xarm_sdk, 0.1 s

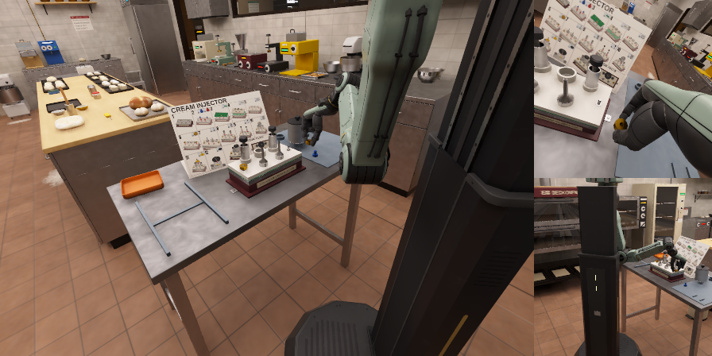R 210 -477 120, 14 11 -98, 62 -79 0, 11, tips 20 35 148, 21 77 150, 8 54 76, -13 52 67. Base. Camera 211 472 535, 16 -83 -53, -99 -15 -6
arm.set_servo_cartesian([210.1, -476.7, 119.6, 179.7, -10.2, 38.1])
arm.set_gripper_position(83)
arm.move_thumb(19.5, 35.1, 148.5)
arm.move_index(20.5, 76.9, 150.1)
arm.move_middle(8.4, 54.1, 75.7)
arm.move_ring(-13.4, 52.1, 67.3)
base.move(0.0, 0.0, 0.0)

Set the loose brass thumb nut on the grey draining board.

arm.set_servo_cartesian([192.6, -478.1, 85.4, 180.1, -10.0, 38.1])
arm.set_gripper_position(0)
arm.move_thumb(20.5, 47.8, 144.7)
arm.move_index(22.4, 63.7, 146.7)
arm.move_middle(8.4, 53.3, 76.3)
arm.move_ring(-13.4, 52.2, 67.4)
